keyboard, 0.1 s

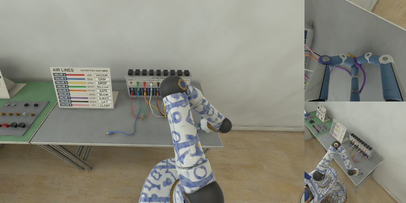R 324 712 440, -1 84 54, -1 54 -84, 10, tips 0 -11 130, 13 6 132, -12 6 132. Base. Head 0 48. Camera 1593, 0 74 67, 100 0 0

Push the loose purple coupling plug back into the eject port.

> a4 r16 w7 i1 e1 x10 index -1 0 -1 middle 1 0 -1
